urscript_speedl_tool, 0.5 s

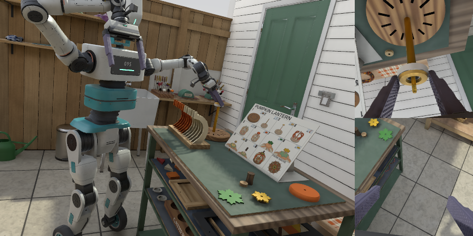R -183 58 976, 33 87 -38, -75 0 -67, 128. L 301 232 1515, 65 74 17, -26 0 97, 56. Base. Camera 459, 4 24 97, 99 -16 0

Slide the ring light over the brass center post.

speedl(in_tool([0.000, 0.000, 0.000, 0.00, 0.00, 0.00]), a=5) # right
rq_move(0) # right
speedl(in_tool([0.041, -0.001, 0.046, 0.00, 0.00, 0.00]), a=5) # left
rq_move(163) # left
set_base([0.000, 0.000, 0.000])
